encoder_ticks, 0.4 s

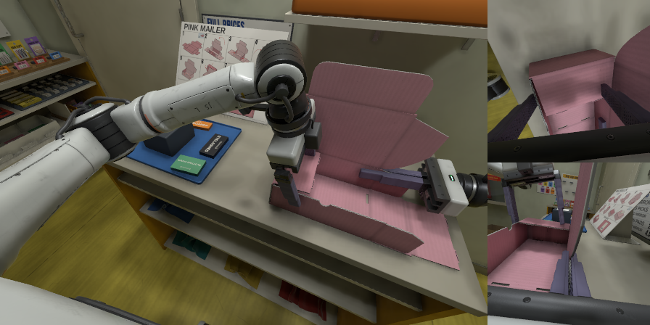R joints 33 31 -8 70 -69 87 -78, 545 -175 857, 14 98 -16, 99 -14 0, 3. L joints 78 19 -67 103 -108 91 -22, 471 -24 878, 23 -29 -93, 95 -13 28, 124. Torso joints 245. Base. Head 16 45. Camera 148 22 1216, 68 20 -71, 28 -96 0
2422,2400,1954,2841,1266,3041,1158,3,2935,2264,1284,3216,822,3088,1802,124,245,0,0,2048,2231,2561

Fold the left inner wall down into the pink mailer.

2426,2401,1947,2845,1260,3042,1165,0,2975,2134,1213,3020,860,3183,1778,124,245,0,0,2048,2229,2560
